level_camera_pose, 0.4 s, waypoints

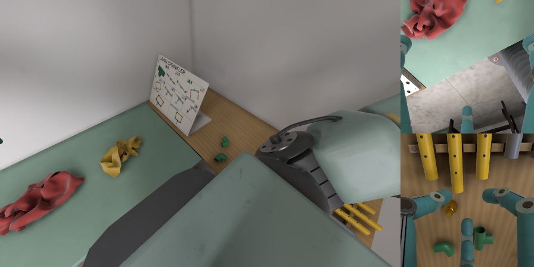R 485 508 155, 3 100 -3, -98 3 -20, 46, tips 0 -31 146, 27 15 146, -27 16 147. L -496 229 104, 0 100 1, 75 -1 66, 142, tips 0 82 147, 71 -41 147, -71 -41 147. Base. Head -41 53. Camera 600, 0 79 61, 100 0 0
R621627289503600497402503480046t500500500i500500500m500500500 L376557276500600501575499566142t500500500i500500500m500500500 B500500500 E500500

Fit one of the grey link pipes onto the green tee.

R621628292504600496402503480046t500499500 L375559280500600500575500566142 B499501481 E502500
